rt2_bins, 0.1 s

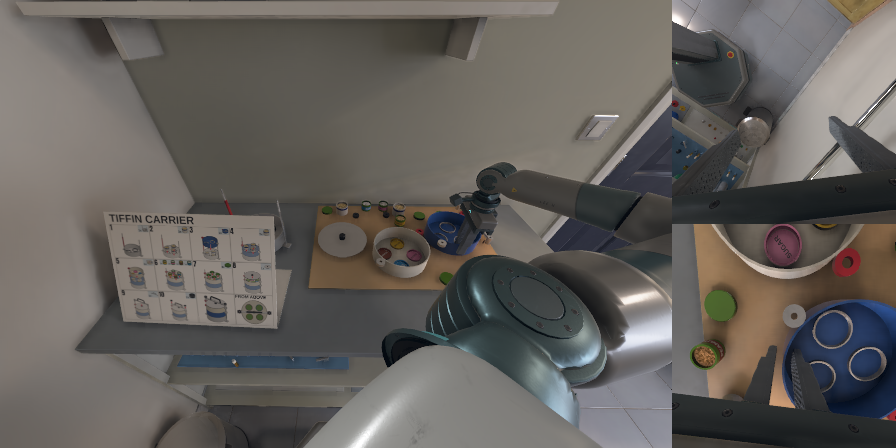R 183 -710 912, 0 0 -100, 63 -78 0, 22. L 197 553 1194, 0 0 -100, 0 100 0, 128. Base. Head -45 41. Camera 110 -60 1464, 53 -53 -66, -70 -71 0

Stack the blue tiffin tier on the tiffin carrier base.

0 128 128 128 128 128 128 255 128 128 128 128 128 128 0 128 128 128 128 128
